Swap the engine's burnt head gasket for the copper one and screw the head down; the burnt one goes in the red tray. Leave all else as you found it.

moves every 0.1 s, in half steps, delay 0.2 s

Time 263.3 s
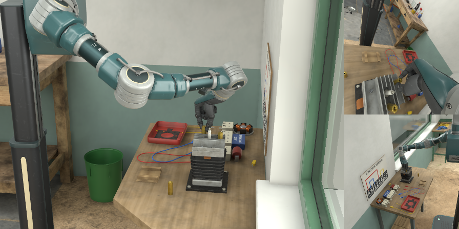C521 R525661647500600500452500588003t515534625i516560626m506544574r490540566l478539559e470608591

R498498500500616500500t502518494i503483493m500500497r500500497l501500497
R498498500500614500500m500500497r500500497
R498498502500608498500t503515495i502484494m500500497r500500497l500500498e431526462
R497498505500606498500t503516495m500500497r500500497l500500498e430556495
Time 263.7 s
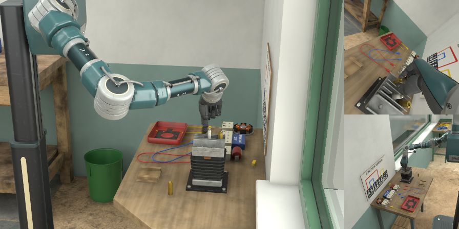C521 R525661646499600499519501598001t514536624i516559625m506544571r490540562l479539556e456612578

R496498503500606498500t503517494m500500497r500500497l500501498e439564513
R498498502500608500500m500500497r500500497l501501498
R499496504500610500500t504515495i503485495m500500497l500501498
R499496504500616500500
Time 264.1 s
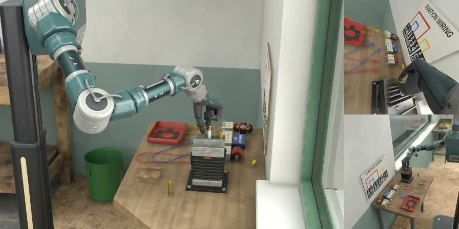C521 R525661646499600500586501551001t514535624i516559625m506544566r491540559l479540553e444623579

R497498505500622498500t504514495i502487495m500500497r499501499l500501498
R497498505500626498500t504513496i501488496m500501498
R497498507498626500500t504512496i501489496m500501498r500501499l500501499
R497498507498620502500t504513496r500501499
